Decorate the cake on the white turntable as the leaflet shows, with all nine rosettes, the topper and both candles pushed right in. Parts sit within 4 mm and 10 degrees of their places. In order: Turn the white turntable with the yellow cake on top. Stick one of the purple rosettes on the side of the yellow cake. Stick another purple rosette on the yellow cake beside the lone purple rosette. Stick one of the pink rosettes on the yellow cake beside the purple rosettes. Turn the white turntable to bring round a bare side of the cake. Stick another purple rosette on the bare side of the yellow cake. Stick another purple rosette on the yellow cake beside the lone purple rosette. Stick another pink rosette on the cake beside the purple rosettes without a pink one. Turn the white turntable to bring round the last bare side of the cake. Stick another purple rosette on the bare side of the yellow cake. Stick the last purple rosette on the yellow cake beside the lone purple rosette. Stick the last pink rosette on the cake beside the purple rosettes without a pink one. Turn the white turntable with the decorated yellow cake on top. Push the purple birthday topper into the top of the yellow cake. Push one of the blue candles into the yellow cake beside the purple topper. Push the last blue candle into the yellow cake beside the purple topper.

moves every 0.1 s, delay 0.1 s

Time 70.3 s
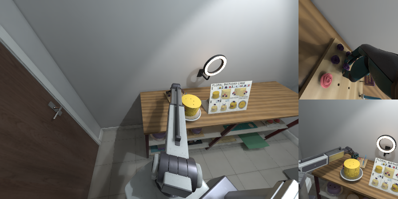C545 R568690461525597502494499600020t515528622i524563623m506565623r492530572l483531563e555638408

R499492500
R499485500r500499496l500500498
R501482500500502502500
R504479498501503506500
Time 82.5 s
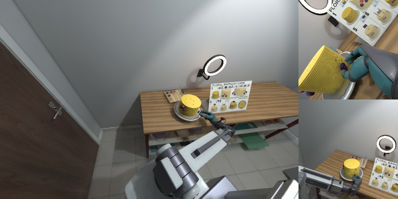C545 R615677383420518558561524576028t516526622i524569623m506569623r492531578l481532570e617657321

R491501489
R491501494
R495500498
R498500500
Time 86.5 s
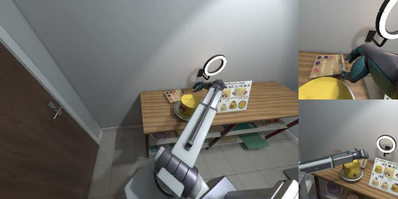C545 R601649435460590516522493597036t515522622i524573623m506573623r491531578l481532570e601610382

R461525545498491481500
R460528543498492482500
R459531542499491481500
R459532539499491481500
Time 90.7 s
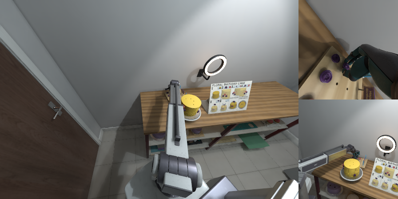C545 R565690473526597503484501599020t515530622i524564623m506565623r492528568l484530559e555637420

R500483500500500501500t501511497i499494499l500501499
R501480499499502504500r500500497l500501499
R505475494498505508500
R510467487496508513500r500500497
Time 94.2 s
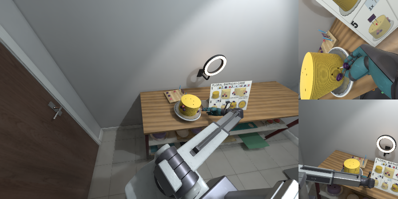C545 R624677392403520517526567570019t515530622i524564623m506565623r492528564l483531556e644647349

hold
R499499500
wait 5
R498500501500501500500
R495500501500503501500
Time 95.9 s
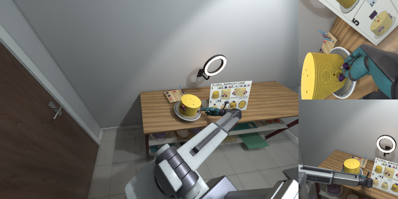C545 R622677393404519521528567569019t515530622i524564623m506565623r492528564l483531556e641647348

R496500501
R496500501
R496500501
R495499502
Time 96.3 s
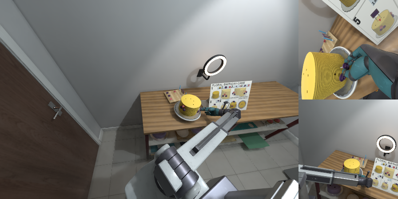C545 R620677393404518521528567569019t515530622i524563623m506565623r492528564l483531556e639647348

R494499502
R493500502
R493500502
R494500502
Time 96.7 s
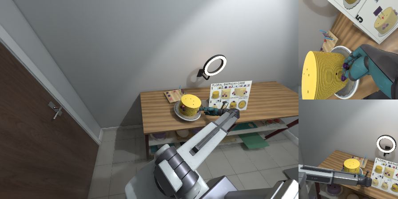C545 R618677394404518521528567569019t515530622i524563623m506565623r492528564l483531556e638647348

R494499502
R494499502
R494500502
R495500502
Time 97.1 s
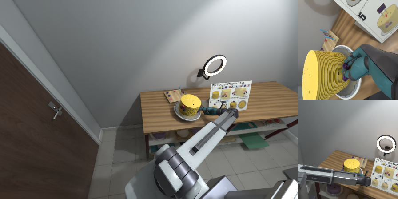C545 R616677395404519521528567569019t515529622i524563623m506565623r492528564l483531556e635647349

R496500501
R499500500
hold
hold
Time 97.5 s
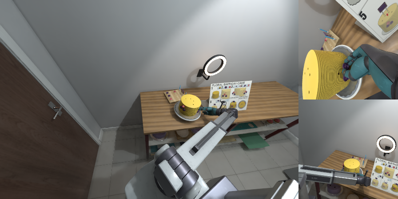C545 R616677395404518521528567569019t515529622i524563623m506565623r492528564l483531556e635647349

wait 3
R499499501t500508498i500497499m500497499r500500499
Rt500502500i500499500m500499500r500500499
R498500501t500499500i500501500m500501500r499500500
Rr499500500
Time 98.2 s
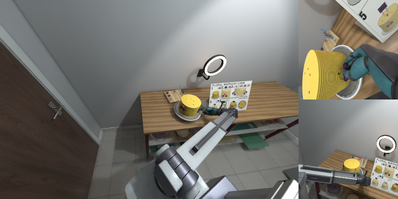C545 R616677395404519521528567569021t514528623i524564623m506565623r492528564l483531556e635647349

Rt501499500i500501500m500501500r500500499
Ri500501500m500501500r500500499
Rt501496500i500506500m500504500
Ri500504500
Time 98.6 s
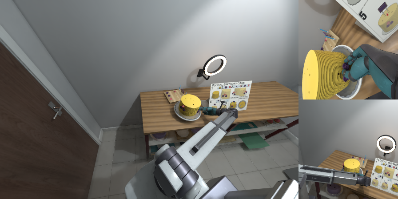C545 R616677395404518521528567569023t515528622i524565623m506566623r492528564l483531556e635647349

Rt501495500m500502500
Rm500499500
Rt501497500
hold
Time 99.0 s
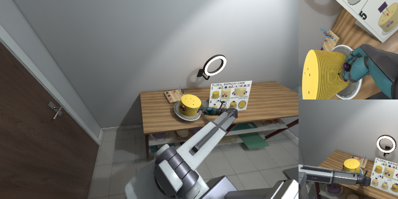C545 R616677395404518521528567569030t515523622i524569623m506569623r492528564l483531556e635647349

hold
R506499499500500499500i500501500m500501500r500500501l500500501
R513497498500499498500t500496500i500505500m500504500r500501505l500500502
R515487501502496493500t500498500i500504500m500504500r500501505l500500507
R513475507504492488500t499500500m500503500r499503507l500501510
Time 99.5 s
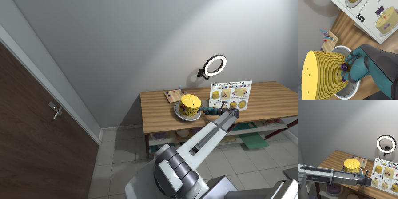C545 R619676394404521519528566569036t515521622i524572623m506571623r492529567l483531558e639644349

R509460518505490483500r499502508l500501506
R504451529505488481500r499501507l500500506
R494452541505487479500t500501500l500500505
R484461549506486478500
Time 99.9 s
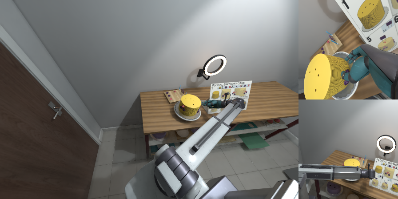C545 R623659403410544507532554578036t515521622i524573623m506573623r491531577l482531567e639622363

R474474555507486477500l500501502
R468486556507486476500l500501502
R463499556507485476500
R461508555507485476500
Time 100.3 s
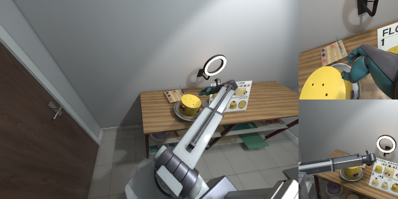C545 R615651422427568495530538587036t515522622i524573623m506573623r491531578l482532569e628610381

R460515552508486476500
R459519550508486477500
R458524548507486476500
R460528546507486476500
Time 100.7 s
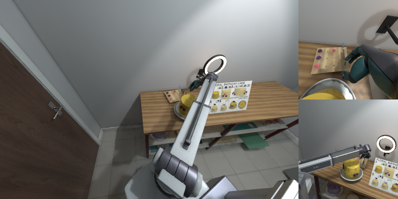C545 R601657445457590490519520596036t515522622i524573623m506573623r491531578l482532570e606610401

R461531544508486476500
R462532542508486476500
R465534537507486476500
R469534532507487477500
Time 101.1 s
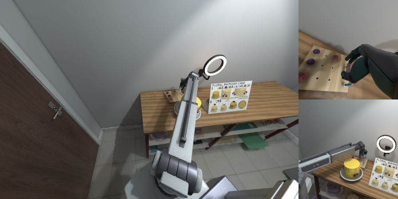C545 R585671466497600494501506600036t515522622i524573623m506573623r491531578l482532570e578621419

R476532524506489481500
R484527515505491486500
R491520508503494491500
R495513503502497495500
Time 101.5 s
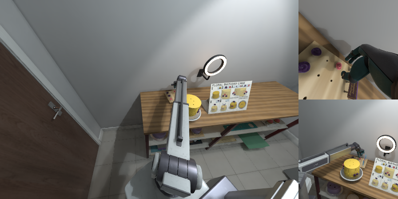C545 R577682476523597503486500599036t515522622i524573623m506573623r491531578l482532570e566632423

R498506501501499497500
hold
R500501500500500500500
hold
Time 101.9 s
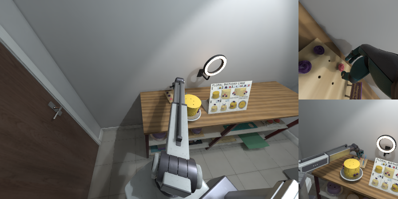C545 R577685476526596504484500599036t515522622i524573623m506573623r491531578l482532570e565634423

R500500500
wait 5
R500500500
hold
hold
hold
R499506500t500504500i500494500m500496500
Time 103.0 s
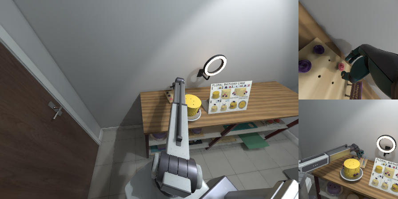C545 R577685476526597504484500599036t515522622i524573623m506573623r491531578l482532570e565634423

R498512499t500506500i500493500m500495500
R498513499i500492500m500495500
R499510500t500505500i500492499m500495500
Rt500505500i500493499m500495500
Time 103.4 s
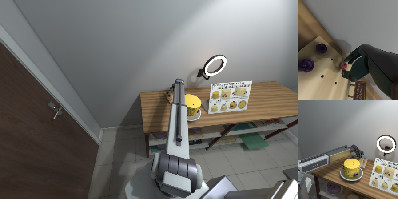C545 R577689476526597504484500599025t515527622i524566623m506568623r491531578l482532570e565637422

R499502500t500500499i500499500m500495500
R499501500t500504499i499499500m500499499r500500499
Rt501509497i499497499m500497498r500500497l501500499
Rt501512497i499495499m500497498r501499496l501499496
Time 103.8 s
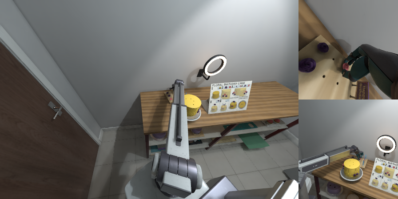C545 R577690476526597504484500599022t515527622i524563623m506565623r491531578l482532570e565638423

Rt501510497m500496498r501499496l502499496
Ri499494499m500495498r500499496l502499496
Rr500499496l501500496
Rr500499496l501499496
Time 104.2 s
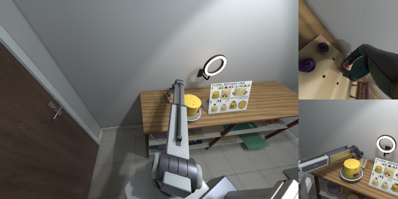C545 R577690476526597504484500599020t515529622i524563623m506566623r492530574l484531565e565638423

Rt501510497r500499496l501499496
R500499500t501511497r500499496l501500496
R500493500r500499496
R499486500m500494499r500499496
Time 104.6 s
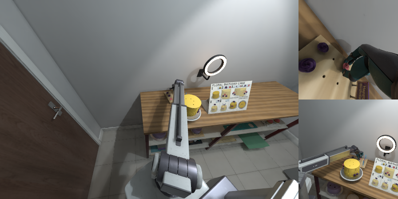C545 R577690476526597504484500599020t515529622i524563623m506565622r492529570l484530560e565638422

R500481498500500503500r500499496l500500499
R502478495501501506500
R508473485503502511500
R515468475504504516500
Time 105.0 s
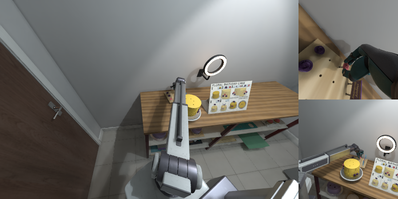C545 R577683474522598505485499599020t515529622i524562623m506565623r492528567l484530557e567632421

R524466466504505520500
R530466461505505522500
R535469459505505523500
R539472458505504523500
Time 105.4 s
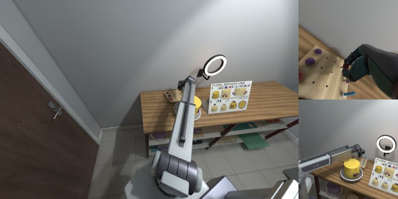C545 R585669461496599511493488599020t515529622i524562623m506565623r492528566l484530557e582622405

R542477458505504522500
R543483458505505522500
R545489457504505522500
R545493456504505522500
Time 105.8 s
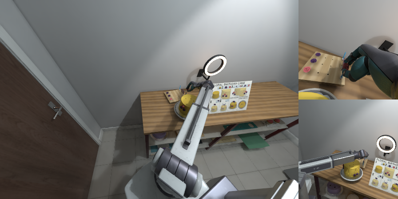C545 R603658441462590522506479598020t515529622i524562623m506565623r492528566l484530557e611621381

R543499455505504522500
R542504452505505522500
R537511450504505522500
R531515447504504522500
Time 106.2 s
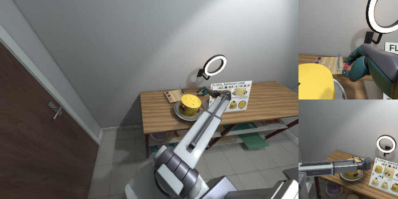C545 R620657421439572532521475595020t515529622i524562623m506565623r492528566l484530557e631631360

R522520445505504523500
R512523444505505523500
R500524446505505523500
R490521454504504522500
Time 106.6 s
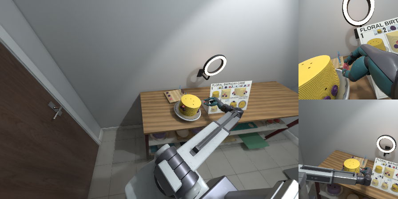C545 R627664401423549541534476591020t515529622i524562623m506565623r492528566l484530557e637644342

R487516468504503519500
R487511482503502515500
R491506493501501509500
R494502498500501505500
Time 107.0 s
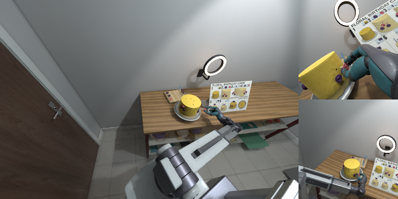C545 R623669387416524548545481587020t515529622i524562623m506565623r492528566l484530557e632659328

R497501500500500502500
hold
hold
R498499501500500500500
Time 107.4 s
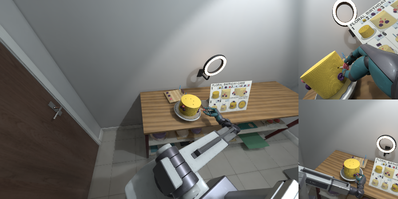C545 R622670386415520549546483587020t515529622i524562623m506565623r492528566l484530557e631661327

hold
hold
hold
hold
R498498501499500497500t502511497m500494497r500501498l500501500
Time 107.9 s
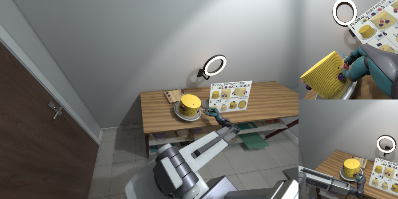C545 R621670386415520549546483587020t515529622i524562623m506565623r492528566l484530557e631661327

R497497502498499495500
R497497502497499495500
R498499501498499496500r500501498
R498499501
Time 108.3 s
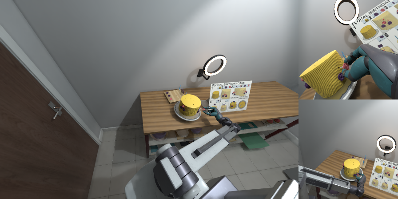C545 R621669387416526547544483588020t516529622i524562623m506564622r492528565l483531557e630658328

hold
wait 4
R498500501
R497500502
R496499502
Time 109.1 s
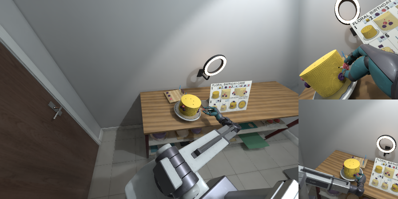C545 R621669387416527547543482588020t516529622i524562623m506564622r492529565l483531557e630657328

hold
R497500501
R497500502
hold
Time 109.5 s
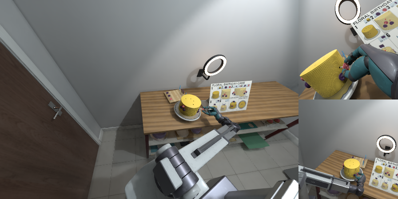C545 R619669387416527547543482588020t516529622i524562623m506564622r492529565l483531557e629657328

R497499501
R497500501
R496500502
R496500503t500511497m499495498r499500498
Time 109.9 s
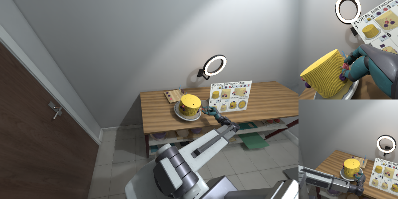C545 R619669388416527547544482588020t516529622i524562623m506564622r492529565l483531557e628657328

R495500503
R494500503
R493499503
R494499503
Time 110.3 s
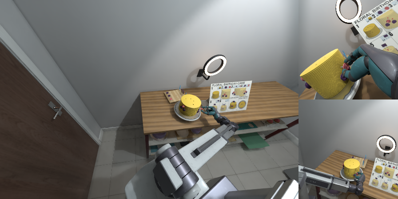C545 R617669389416527547543482588020t515529622i524562623m506565622r492529564l483531556e626657329

R494500503
R494500503
R495500503
R495500503
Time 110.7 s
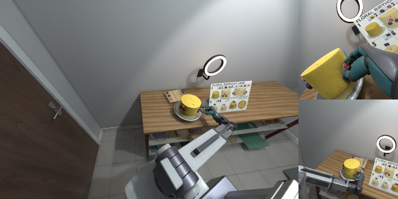C545 R615669390416527547543482588020t515529622i524562623m506565622r492529564l483531556e625657330

R496500502
R496500502
R496500502
R499500501
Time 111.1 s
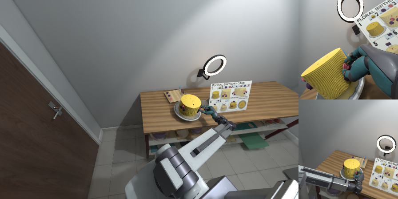C545 R614669390416527547544482588020t515529622i524562623m506565622r492529564l483531556e624657331

hold
hold
hold
hold
